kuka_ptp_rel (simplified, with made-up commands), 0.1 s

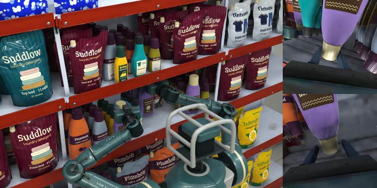R joints 108 41 -78 101 28 -66 68, 628 -176 1251, 100 0 1, 0 100 0, 75. L joints 106 38 -64 125 36 -81 70, 480 72 1253, 96 -27 0, 27 96 0, 46. Torso joints 284. Base. Camera -830 854 2121, 73 -50 -47, -56 -83 0

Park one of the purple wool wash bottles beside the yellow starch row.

R: PTP_REL {A1 -0.05, A2 -0.03, A3 0.00, A4 -0.23, A5 -0.01, A6 0.19, A7 -0.08}
L: GRIP(36.5)
